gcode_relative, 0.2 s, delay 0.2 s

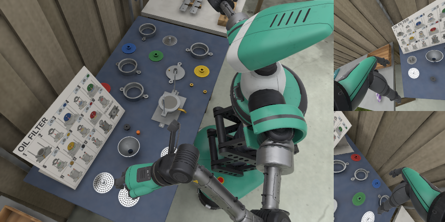R 486 -465 1132, 0 1 -100, 100 -2 -1, 96, tips 15 -12 123, 24 105 124, 6 106 125, -10 40 66, -21 39 59. L 486 378 1131, 0 1 -100, -100 0 0, 96, tips 15 12 123, 24 -105 124, 6 -106 125, -10 -40 67, -22 -39 60. Base. Camera 420 562 1810, -1 -52 -85, -100 2 -1

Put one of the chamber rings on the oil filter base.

T1 G91 G1 X9.6 Y-19.8 Z-28.2 A-0.1 B0.0 C1.3 S78.0
T1 M100 (thumb) 0.1 7.0 0.3
T1 M100 (index) 0.0 -7.2 -0.4
T1 M100 (middle) 0.0 -7.1 0.0
T2 G91 G1 X11.5 Y-7.1 Z-36.0 A0.0 B-0.1 C-4.5 S78.1
T2 M100 (thumb) 0.0 -7.0 0.3
T2 M100 (index) -0.1 7.2 0.6
T2 M100 (middle) 0.0 7.1 0.0
